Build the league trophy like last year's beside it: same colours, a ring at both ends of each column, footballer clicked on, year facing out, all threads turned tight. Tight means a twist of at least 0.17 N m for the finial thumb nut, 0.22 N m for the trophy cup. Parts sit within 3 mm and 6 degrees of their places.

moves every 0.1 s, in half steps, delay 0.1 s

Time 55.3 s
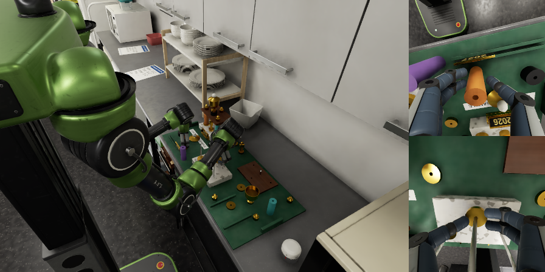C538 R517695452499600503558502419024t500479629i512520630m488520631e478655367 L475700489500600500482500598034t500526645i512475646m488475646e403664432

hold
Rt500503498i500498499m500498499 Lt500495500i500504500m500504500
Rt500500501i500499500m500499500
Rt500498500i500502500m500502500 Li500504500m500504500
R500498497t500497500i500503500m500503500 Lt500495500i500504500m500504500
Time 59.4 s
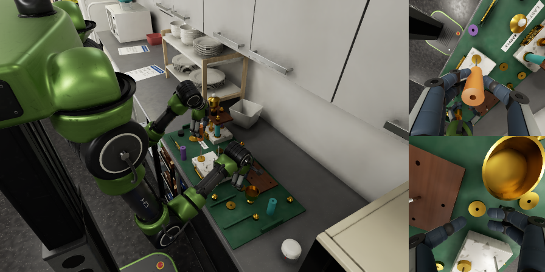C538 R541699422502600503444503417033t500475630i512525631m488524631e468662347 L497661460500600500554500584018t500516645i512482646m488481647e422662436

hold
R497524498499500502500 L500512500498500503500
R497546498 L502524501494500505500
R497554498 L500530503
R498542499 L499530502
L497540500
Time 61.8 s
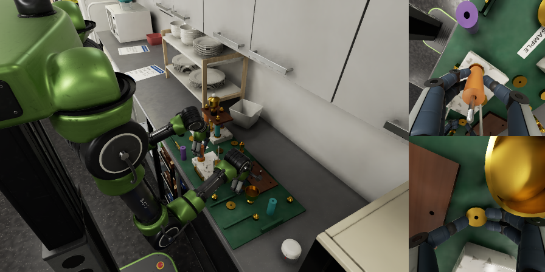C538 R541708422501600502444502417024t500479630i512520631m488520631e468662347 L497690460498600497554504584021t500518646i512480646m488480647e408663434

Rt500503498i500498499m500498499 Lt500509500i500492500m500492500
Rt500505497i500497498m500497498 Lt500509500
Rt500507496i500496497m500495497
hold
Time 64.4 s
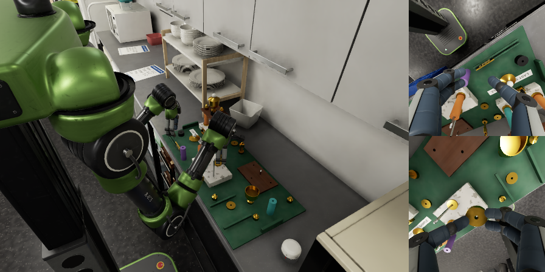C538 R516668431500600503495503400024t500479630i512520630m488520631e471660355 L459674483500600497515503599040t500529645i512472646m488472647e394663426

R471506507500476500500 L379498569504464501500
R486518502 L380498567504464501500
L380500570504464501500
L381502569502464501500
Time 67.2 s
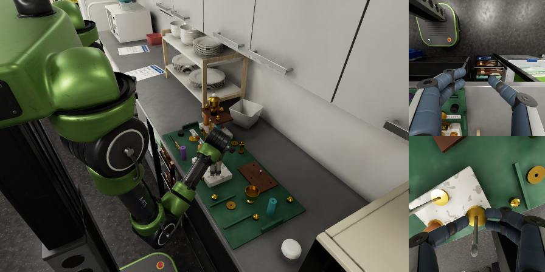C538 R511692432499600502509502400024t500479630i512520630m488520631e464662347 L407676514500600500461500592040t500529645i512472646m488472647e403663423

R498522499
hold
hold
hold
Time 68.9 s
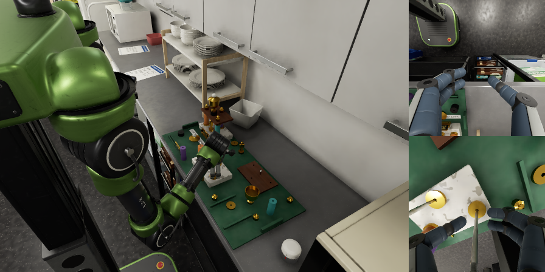C538 R511692432499600503509503400033t500474630i512525630m488524631e464662347 L407676514500600500461500592040t500529645i512472646m488472647e403663423

R499398502500496500500
R500382507500494500500
R503376519500490500500
R505382535500486500500
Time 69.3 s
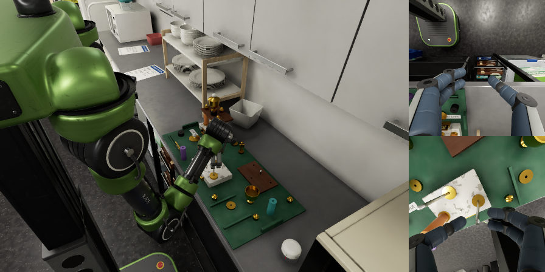C538 R511671434499600503513503401033t500474630i512525630m488524631e469661354 L407676514500600500461500592040t500529645i512472646m488472647e403663423

R510408563500480500500
R516440589498474499500
R519482606500472500500
R521516613500472500500
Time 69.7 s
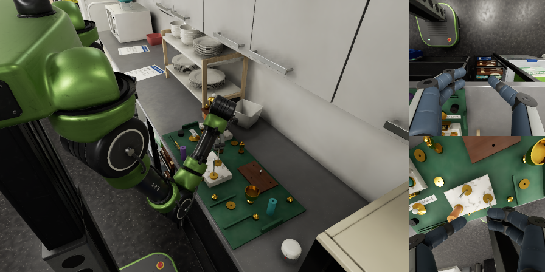C538 R514662449499600502527502404033t500474630i512525630m488524631e478654369 L407676514500600500461500592040t500529645i512472646m488472647e403663423

R520546611500474500500
R518562607500474500500
R517572602501474498500
R517578597503476500500
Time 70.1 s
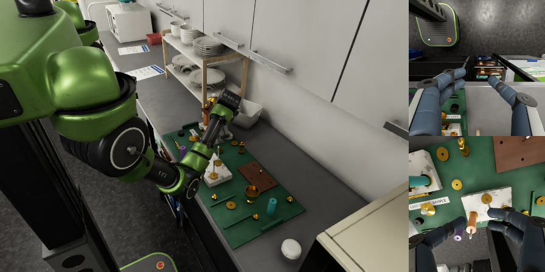C538 R517672468499600501541501409033t500474630i512525630m488524631e483648380 L407676514500600500461500592040t500529645i512472646m488472647e403663423

R516586592503474500500
R517592585503474500500
R512602560503478500500
R506606533503486500500
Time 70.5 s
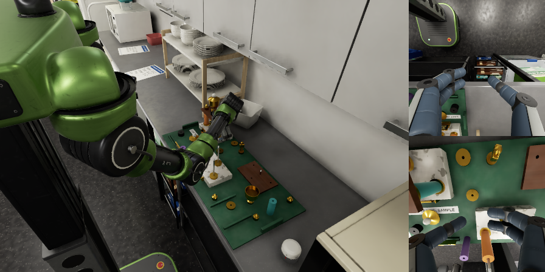C538 R520686480498600501552502415033t500474630i512525630m488524631e487639390 L407676514500600500461500592040t500529645i512472646m488472647e403663423

R500592510
R498566499
R501536496
hold
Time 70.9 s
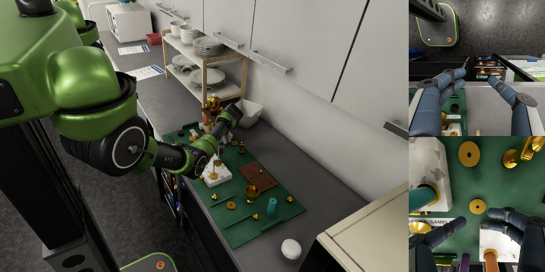C538 R520699482498600502555502416033t500474630i512525630m488524631e488638391 L407676514500600500461500592040t500529645i512472646m488472647e403663423

R500504497
hold
hold
R500524497501500498500
R501546496
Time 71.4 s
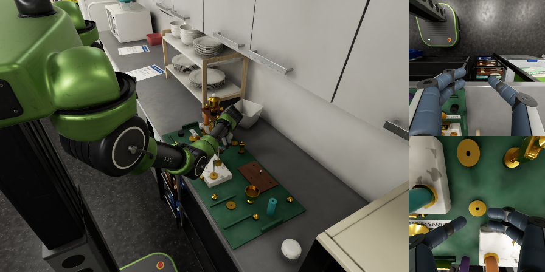C538 R520699482498600502555503416033t500474630i512525630m488524631e488638391 L407676514500600500461500592040t500529645i512472646m488472647e403663423

R501554496
R501540496
R500522497
hold
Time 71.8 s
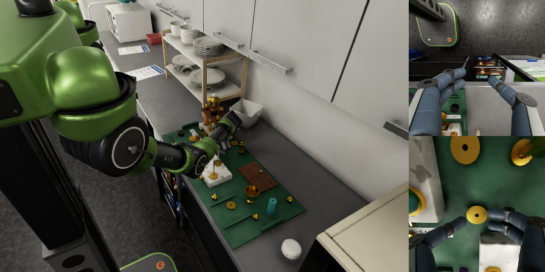C538 R520708482499600502555502416033t500474630i512525630m488524631e488637392 L407676514500600500461500592040t500529645i512472646m488472647e403663423

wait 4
R501498496
hold
hold
hold
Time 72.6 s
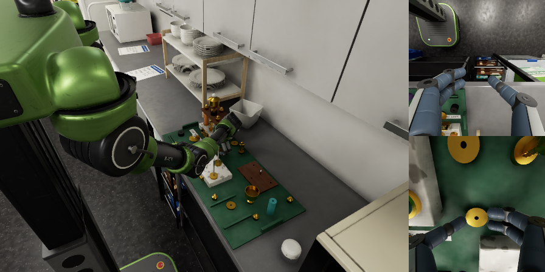C538 R520708482499600502555502416033t500474630i512525630m488524631e488637392 L407676514500600500461500592040t500529645i512472646m488472647e403663423

Rt500504500i500496500m500496500
Rt500505500i500495500m500495500
Rt500505500m500495500
Rt500505500i500495500m500495500
Rt500503500i500495500m500498500
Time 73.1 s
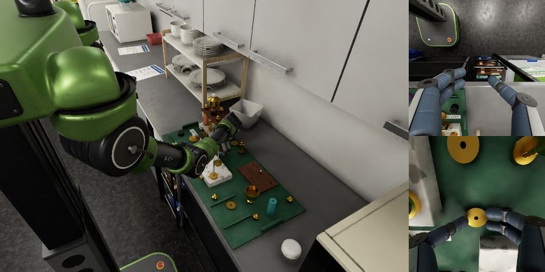C538 R520708482499600502555502416024t500479630i512520631m488520631e488637392 L407676514500600500461500592040t500529645i512472646m488472647e403663423

Rt500501499i500499500m500499499
Rt500503498i500498499m500497498
Rt500506497i500497498m500496498
R500496497t500507497i500496498m500495498
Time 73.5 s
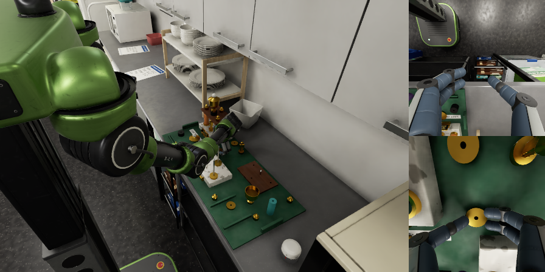C538 R520708482499600502555502416024t500479630i512520631m488520631e488637392 L407676514500600500461500592040t500529645i512472646m488472647e403663423

R500486497
R498472496
R498444496
R498418496
R496392495
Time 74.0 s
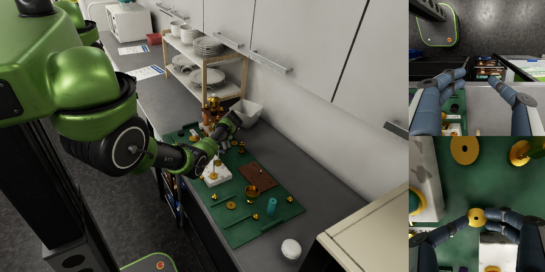C538 R520703482499600502555502416024t500479630i512520631m488520631e487639390 L407676514500600500461500592040t500529645i512472646m488472647e403663423

R491380489500498500500
R470386469500494500500
R447400446500488500500
R427418427500484500500
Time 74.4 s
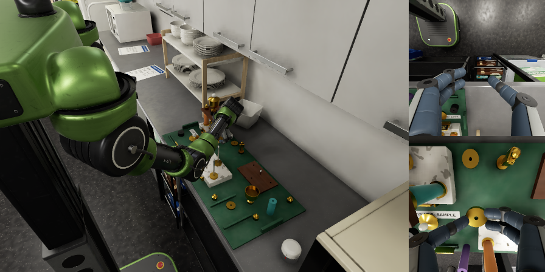C538 R517682478499600503557503418024t500479630i512520631m488520631e485642388 L407676514500600500461500592040t500529645i512472646m488472647e403663423

R416428417500482500500
R413438415498482499500
R415450419497484500500
R432468433497486500500
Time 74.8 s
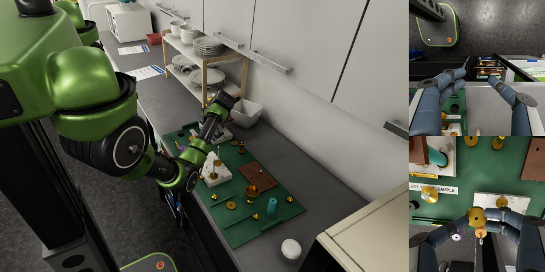C538 R505672467500600503564503423024t500479630i512520631m488520631e478650379 L407676514500600500461500592040t500529645i512472646m488472647e403663423

R453484452499490502500
R473496472
hold
R495500494
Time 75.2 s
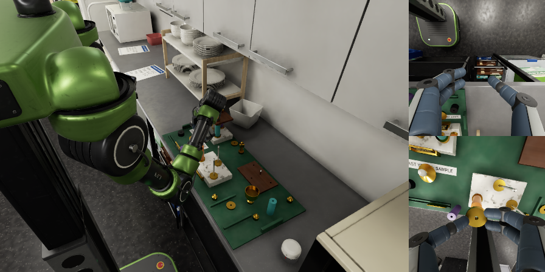C538 R497669459499600503568502427024t500479630i512520631m488520631e475652375 L407676514500600500461500592040t500529645i512472646m488472647e403663423

hold
hold
R498510499499500502500
R499522502
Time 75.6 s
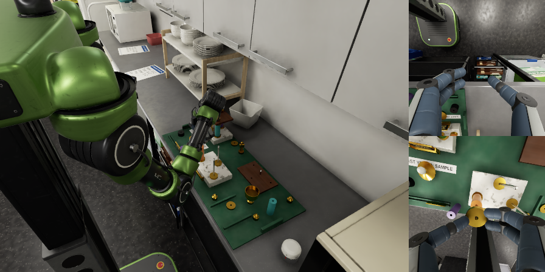C538 R497670459499600502568503427024t500479630i512520631m488520631e475652375 L407676514500600500461500592040t500529645i512472646m488472647e403663423

R499528502
R498528499
R500528497
R498532496
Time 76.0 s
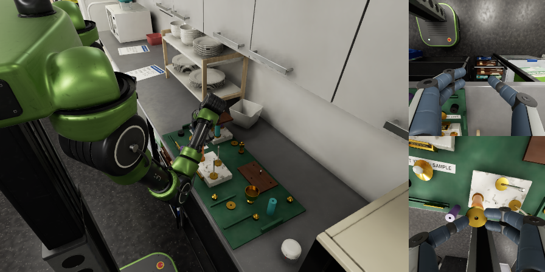C538 R497674460498600502568503427024t500479630i512520631m488520631e475653374 L407676514500600500461500592040t500529645i512472646m488472647e403663423

R500532497
R498528496
hold
R500508497
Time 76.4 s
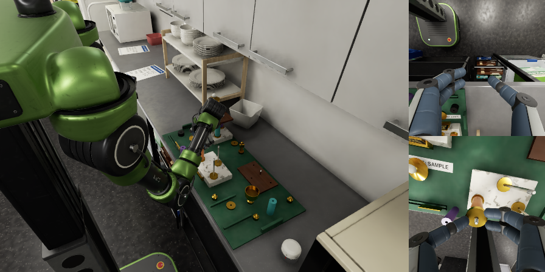C538 R497679460498600502568503427024t500479630i512520631m488520631e474654373 L407676514500600500461500592040t500529645i512472646m488472647e403663423

hold
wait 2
Rt500505498m500496499
Rt500502499i500499499m500499499
Rt500499500i500501500m500501500
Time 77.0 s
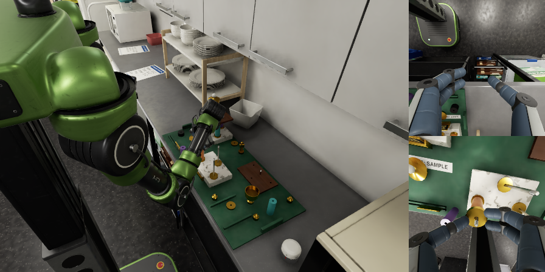C538 R497680460498600502568503427024t500479630i512520631m488520631e474654373 L407676514500600500461500592040t500529645i512472646m488472647e403663423

Rt500498500i500502500m500502500
Rt500496500i500504500m500504500
Rt500496500i500504500
hold
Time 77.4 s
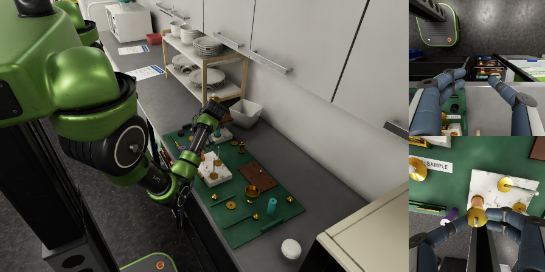C538 R497680460498600502568503427030t500476630i512523631m488523631e474654373 L407676514500600500461500592040t500529645i512472646m488472647e403663423

hold
R498496496
R500488497
R502478501503496495500
R512478518510482482500
